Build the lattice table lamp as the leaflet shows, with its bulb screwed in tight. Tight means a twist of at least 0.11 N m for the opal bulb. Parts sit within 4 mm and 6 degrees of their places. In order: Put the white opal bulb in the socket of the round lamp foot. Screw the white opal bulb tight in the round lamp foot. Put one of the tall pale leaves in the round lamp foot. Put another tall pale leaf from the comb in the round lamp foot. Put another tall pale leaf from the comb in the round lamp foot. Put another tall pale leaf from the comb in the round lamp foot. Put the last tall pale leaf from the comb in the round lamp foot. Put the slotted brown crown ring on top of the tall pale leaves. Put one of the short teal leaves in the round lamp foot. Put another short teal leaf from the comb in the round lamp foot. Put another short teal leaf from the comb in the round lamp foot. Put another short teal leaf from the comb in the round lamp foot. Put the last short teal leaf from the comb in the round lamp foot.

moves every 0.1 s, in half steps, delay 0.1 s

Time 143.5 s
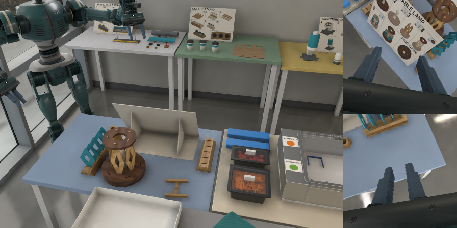C534 R317681553560577478464501407021e233663615 L450631630526576441409499459058e410629721

B502494505
B504489508
B506485511
B508481515
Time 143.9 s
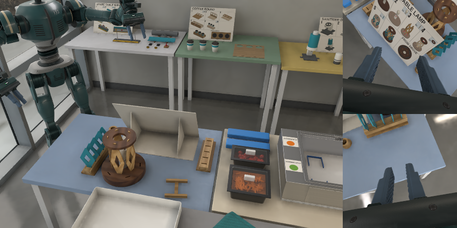C534 R319681551560577479466501406021e234663612 L450631630527576441409499458058e409629720

B510477518
B511473520
B512471522
B513468525
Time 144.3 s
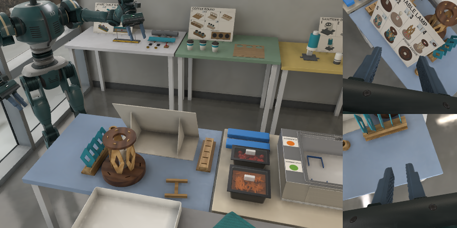C534 R322681545561577481470501405021e235663601 L451631630529576442411499454058e404629717

B514466526
B515464528
B516463529
B516462530
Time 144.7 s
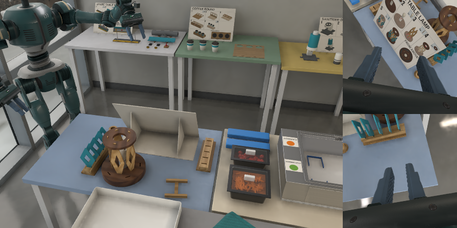C534 R330681533563577486478501402021e238663583 L451631628534576445416499446058e398629712

B516462530
B516462530
B516463528
B516464528
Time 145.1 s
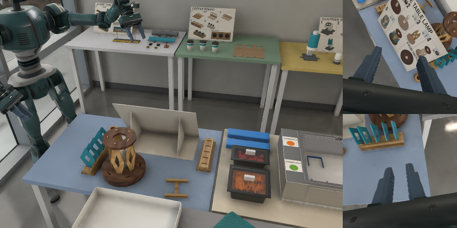C534 R339681522564577492487501401021e243663563 L451631627539576448421499439058e391629706

B514466526
B513468525
B512471523
B511474521
